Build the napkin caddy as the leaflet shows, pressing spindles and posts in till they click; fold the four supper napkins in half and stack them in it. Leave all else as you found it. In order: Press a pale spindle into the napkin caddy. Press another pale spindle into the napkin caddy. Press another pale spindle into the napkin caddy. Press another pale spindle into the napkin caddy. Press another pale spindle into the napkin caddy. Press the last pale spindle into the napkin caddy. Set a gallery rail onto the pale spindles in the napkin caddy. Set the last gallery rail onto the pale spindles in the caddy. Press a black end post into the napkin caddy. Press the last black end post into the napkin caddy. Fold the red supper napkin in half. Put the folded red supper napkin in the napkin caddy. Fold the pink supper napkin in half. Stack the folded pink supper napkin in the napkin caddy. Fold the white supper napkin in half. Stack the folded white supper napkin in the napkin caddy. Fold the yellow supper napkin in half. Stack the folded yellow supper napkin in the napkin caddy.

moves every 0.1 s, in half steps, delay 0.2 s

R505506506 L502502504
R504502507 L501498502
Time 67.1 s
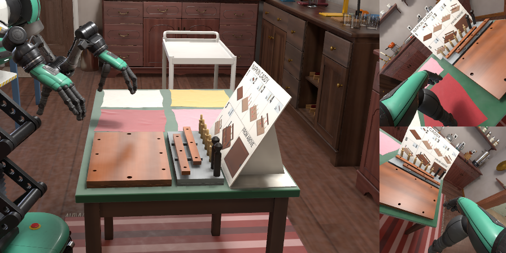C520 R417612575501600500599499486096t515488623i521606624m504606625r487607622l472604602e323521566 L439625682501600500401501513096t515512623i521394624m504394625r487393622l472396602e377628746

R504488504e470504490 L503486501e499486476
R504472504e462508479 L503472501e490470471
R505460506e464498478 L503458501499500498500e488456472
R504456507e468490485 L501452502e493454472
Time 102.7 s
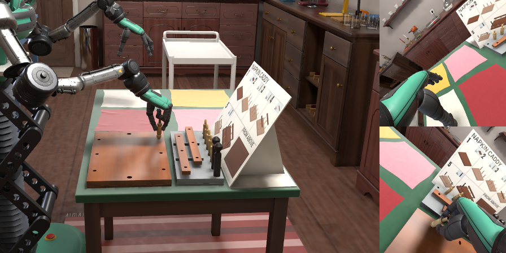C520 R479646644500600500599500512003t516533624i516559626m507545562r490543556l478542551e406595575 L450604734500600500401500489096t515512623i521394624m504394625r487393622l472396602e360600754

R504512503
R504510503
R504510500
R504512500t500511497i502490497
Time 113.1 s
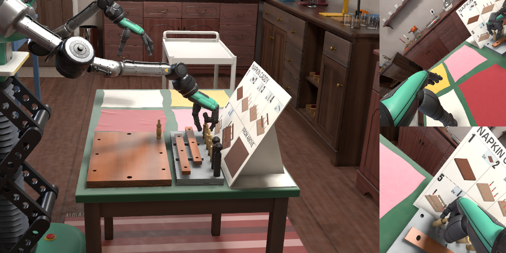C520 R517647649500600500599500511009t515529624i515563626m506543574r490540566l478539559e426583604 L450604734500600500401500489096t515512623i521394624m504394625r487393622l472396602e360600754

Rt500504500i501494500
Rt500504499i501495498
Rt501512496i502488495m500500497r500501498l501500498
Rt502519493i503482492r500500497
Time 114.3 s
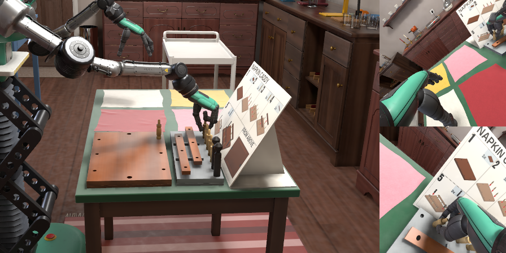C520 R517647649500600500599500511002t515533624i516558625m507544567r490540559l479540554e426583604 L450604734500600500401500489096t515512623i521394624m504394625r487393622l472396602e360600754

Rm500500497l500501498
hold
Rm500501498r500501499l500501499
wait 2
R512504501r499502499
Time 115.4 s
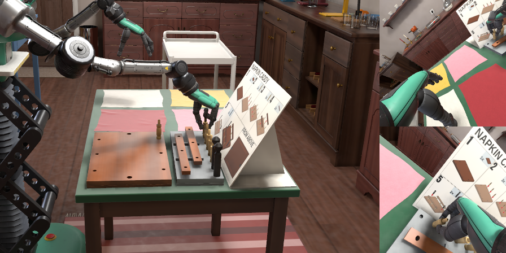C520 R517645649500600500599500511003t515533624i516558625m507545563r490543556l478542551e426583604 L450604734500600500401500489096t515512623i521394624m504394625r487393622l472396602e360600754

R510488502
R510496502
R511500504
hold
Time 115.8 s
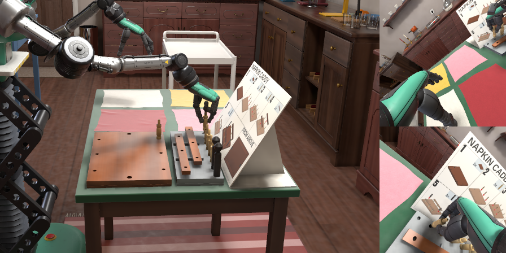C520 R517639649500600500599500511003t515533624i516558625m507545563r490543556l478542551e427582601 L450604734500600500401500489096t515512623i521394624m504394625r487393622l472396602e360600754

hold
hold
R508496503
R504484500
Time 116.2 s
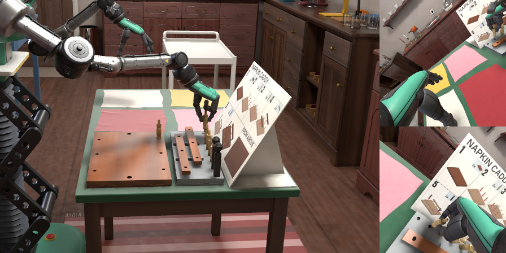C520 R517639649500600500599500511003t515533624i516558625m507545563r490543556l478542551e427582601 L450604734500600500401500489096t515512623i521394624m504394625r487393622l472396602e360600754

R495474491
R486470480503500501500e478516421
R472482467
R460498456
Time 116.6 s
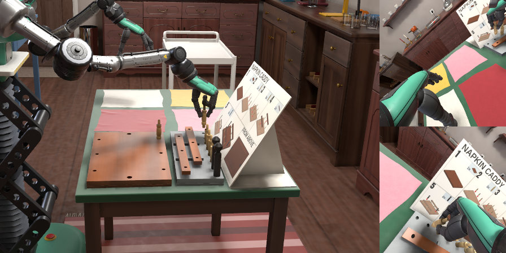C520 R515633648500600500599500511003t515533624i516558625m507545563r490543556l478542551e426583598 L450604734500600500401500489096t515512623i521394624m504394625r487393622l472396602e360600754

R455504451
R456504448
R456506448499500503500
R456506448
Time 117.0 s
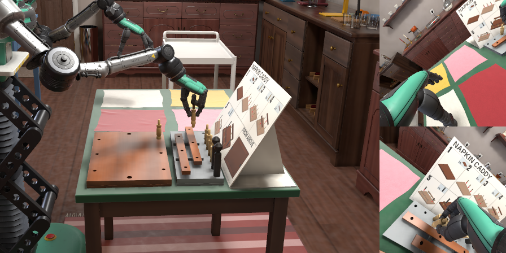C520 R506631638501600501599499511003t515533624i516558625m507545563r490543556l478542551e420586584 L450604734500600500401500489096t515512623i521394624m504394625r487393622l472396602e360600754

R456506448
R456506448
R454512449
R456516453e441480420
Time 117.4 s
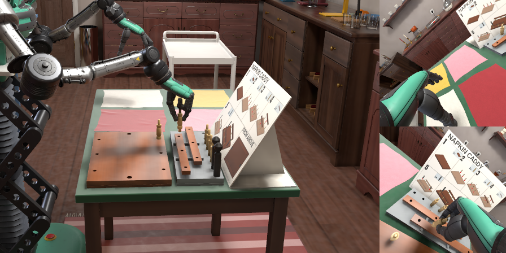C520 R495631627500600500599500511003t515533624i516558625m507545563r490543556l478542551e412588570 L450604734500600500401500489096t515512623i521394624m504394625r487393622l472396602e360600754

R463526463
R470532472
R481528480
R491520487
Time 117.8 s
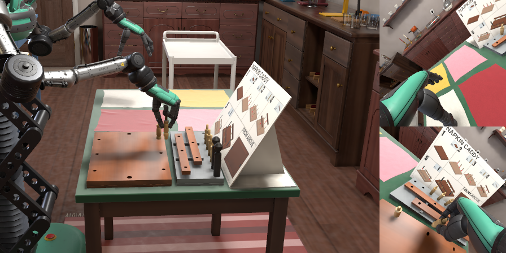C520 R484635617500600500599500511003t515533624i516558625m507545563r490543556l478542551e401586557 L450604734500600500401500489096t515512623i521394624m504394625r487393622l472396602e360600754

R499512494
hold
hold
hold
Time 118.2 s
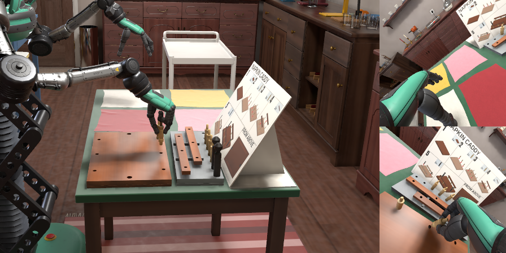C520 R482637615500600500599500511003t515533624i516558625m507545563r490543556l478542551e400586556 L450604734500600500401500489096t515512623i521394624m504394625r487393622l472396602e360600754

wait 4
R506506499
Rt503520493
hold
hold
R504512500
R504520498
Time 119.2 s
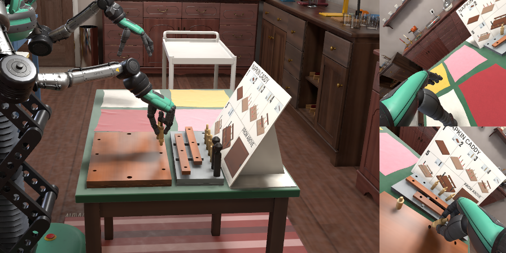C520 R482638615500600500599500511003t515533624i516558625m507545563r490543556l478542551e400586556 L450604734500600500401500489096t515512623i521394624m504394625r487393622l472396602e360600754

R504524498
R505520497
R505514497
hold
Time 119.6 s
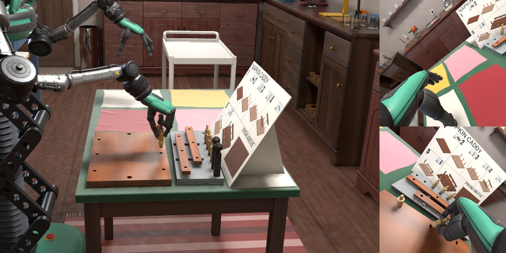C520 R482641615500600500599500511003t515533624i516558625m507545563r490543556l478542551e399587556 L450604734500600500401500489096t515512623i521394624m504394625r487393622l472396602e360600754

hold
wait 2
R504508500
R504510500
R504512500
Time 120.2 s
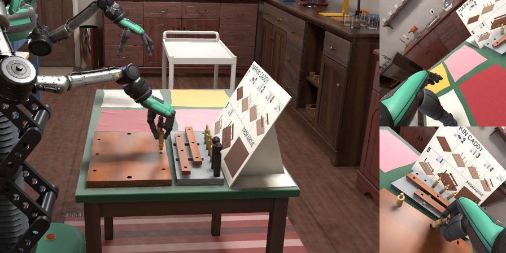C520 R482641615500600500599500511003t515533624i516558625m507545563r490543556l478542551e399587556 L450604734500600500401500489096t515512623i521394624m504394625r487393622l472396602e360600754

R504512500
R504512500
R506512499
R505512497
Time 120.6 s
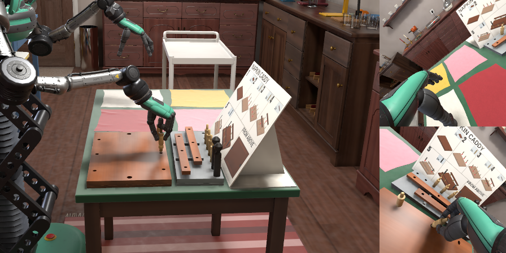C520 R482643615500600500599500511003t515533624i516558625m507545563r490543556l478542551e399587557 L450604734500600500401500489096t515512623i521394624m504394625r487393622l472396602e360600754

R504510498
R504510500
R504512500
R504512500
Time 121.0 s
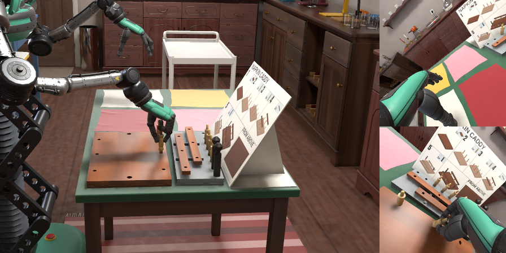C520 R482644615500600500599500511003t515533624i516558625m507545563r490543556l478542551e399588557 L450604734500600500401500489096t515512623i521394624m504394625r487393622l472396602e360600754

R506512499
R506512499
R504510500
R504510498
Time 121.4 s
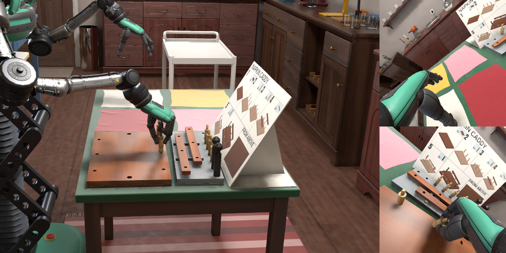C520 R482646615500600500599500511003t515533624i516558625m507545563r490543556l478542551e399588558 L450604734500600500401500489096t515512623i521394624m504394625r487393622l472396602e360600754

R504512498
R504514500
R504514500
R504512500500500500500
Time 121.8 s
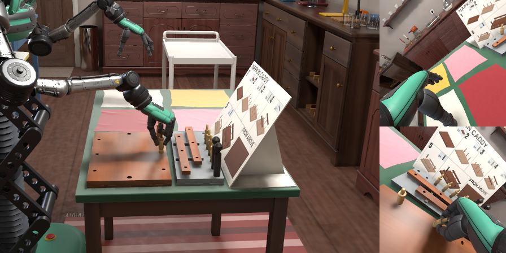C520 R482647615500600500599500511003t515533624i516558625m507545563r490543556l478542551e398589558 L450604734500600500401500489096t515512623i521394624m504394625r487393622l472396602e360600754

hold
hold
R504506500
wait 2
R504506500 L504502500
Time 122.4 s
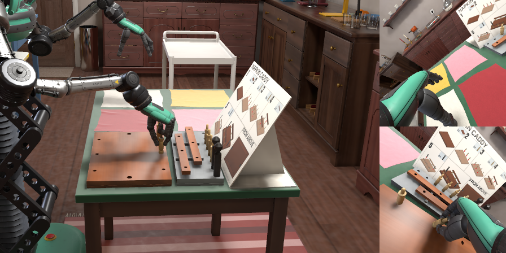C520 R482647615500600500599500511003t515533624i516558625m507545563r490543556l478542551e398589558 L450604734500600500401500489096t515512623i521394624m504394625r487393622l472396602e360600754

R504504500
R504502500
R504500500
R504498500
R504496500
hold
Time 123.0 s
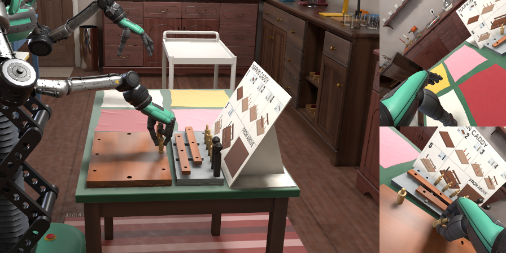C520 R482647615500600500599500511003t515533624i516558625m507545563r490543556l478542551e398589558 L450604734500600500401500489096t515512623i521394624m504394625r487393622l472396602e360600754

R504494500
R504492500
hold
hold
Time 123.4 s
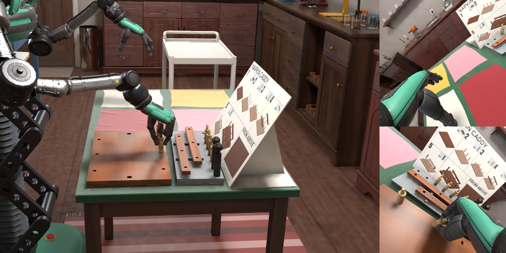C520 R482646615500600500599500511003t515533624i516558625m507545563r490543556l478542551e398588557 L450604734500600500401500489096t515512623i521394624m504394625r487393622l472396602e360600754

hold
R505502502
R505504502
R504504500
R504504500
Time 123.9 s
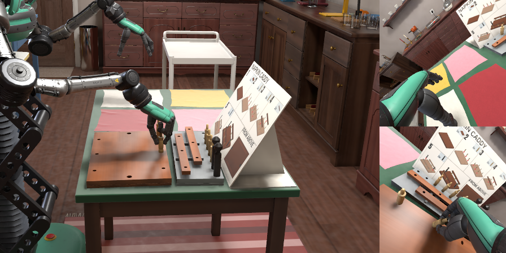C520 R482646615500600500599500511003t515533624i516558625m507545563r490543556l478542551e398588557 L450604734500600500401500489096t515512623i521394624m504394625r487393622l472396602e360600754

R504504500
hold
hold
R503502501
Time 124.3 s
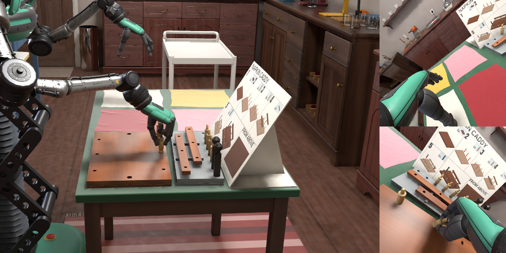C520 R482647615500600500599500511003t515533624i516558625m507545563r490543556l478542551e398589558 L450604734500600500401500489096t515512623i521394624m504394625r487393622l472396602e360600754

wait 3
Rt503517494i503484494
Rt501507498i501493498
Rt500499500i499500500
Ri500501500
Rt500498500i500501500
Rt500498500i500501499
R504506500t500496500i499504499m500500501
Rt500493500i499510499m500501504r500499502l500500503
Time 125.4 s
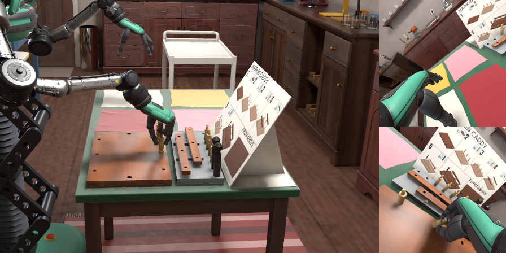C520 R482646615500600500599500511007t515531624i516561626m507545563r490543556l478542551e398589558 L450604734500600500401500489096t515512623i521394624m504394625r487393622l472396602e360600754

Rm500500505r500498506l500499504
Ri500505500m499499508r500498504l501498506
Ri500501501r500499506l501499503
Rm500500502r500499505l500500502
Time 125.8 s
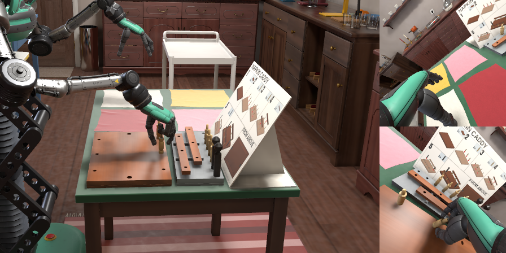C520 R482646615500600500599500511018t515524624i515570625m507545567r490541560l478541554e398589558 L450604734500600500401500489096t515512623i521394624m504394625r487393622l472396602e360600754

Rm500500502l500500502
Rm500500502r500500502
Rr500500501
Rm500500502
Rl501499501
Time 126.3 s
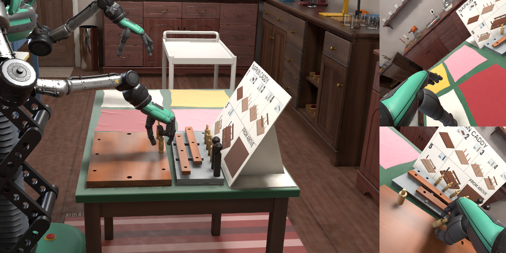C520 R482646615500600500599500511018t515524624i515571626m506544573r490540565l478540558e398589558 L450604734500600500401500489096t515512623i521394624m504394625r487393622l472396602e360600754

hold
R505496497
R505482497
R505466497
R506454499
R518448504
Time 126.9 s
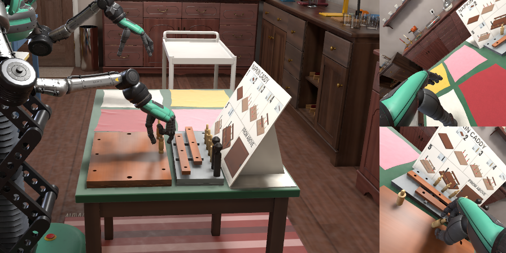C520 R482643615500600500599500511018t515524624i515570626m506544574r490540566l479539559e398587556 L450604734500600500401500489096t515512623i521394624m504394625r487393622l472396602e360600754

R531450513
R545468527498500501500
R558488535
R565498539
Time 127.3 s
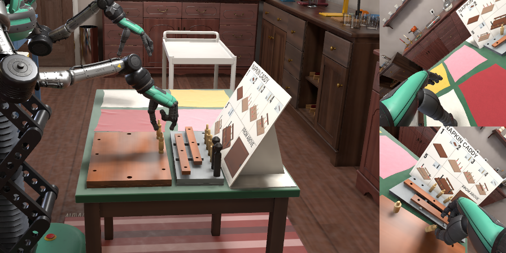C520 R485633616500600500599500511018t515524624i515570626m506544574r490540566l479539559e401586557 L450604734500600500401500489096t515512623i521394624m504394625r487393622l472396602e360600754

R566502538
R565502539
R565502539
R566504538
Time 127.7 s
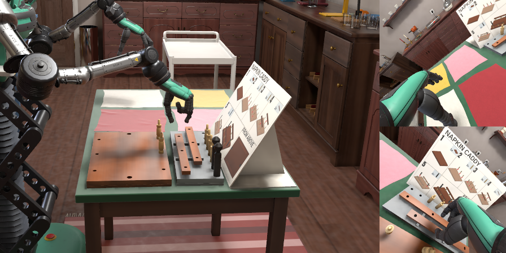C520 R497631624500600500599500511018t515524624i515570626m506544574r490540566l479539559e411587568 L450604734500600500401500489096t515512623i521394624m504394625r487393622l472396602e360600754

R569508539
R563512535
R557518527
R545520518
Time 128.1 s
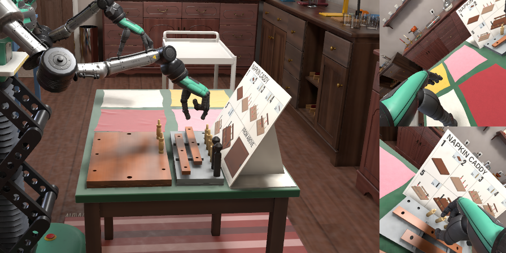C520 R510631633499600500599501511018t515524624i515570626m506544574r490540566l479539559e421585582 L450604734500600500401500489096t515512623i521394624m504394625r487393622l472396602e360600754

R532516511
R521512505
hold
hold
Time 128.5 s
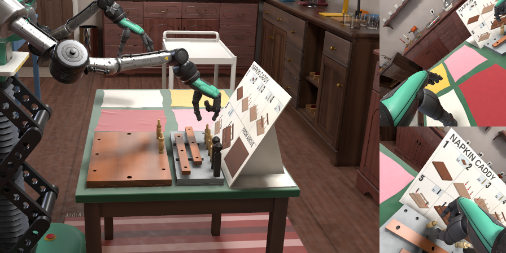C520 R518633637500600500599500511018t515524624i515570626m506544574r490540566l479539559e426582592 L450604734500600500401500489096t515512623i521394624m504394625r487393622l472396602e360600754

hold
hold
R510514502
R510524502
R511538504
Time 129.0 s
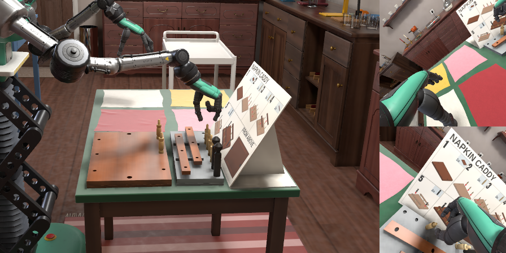C520 R518634637500600500599500511018t515524624i515570626m506544574r490540566l479539559e426583592 L450604734500600500401500489096t515512623i521394624m504394625r487393622l472396602e360600754

R511548504
R512550501
R512546501
R512536501
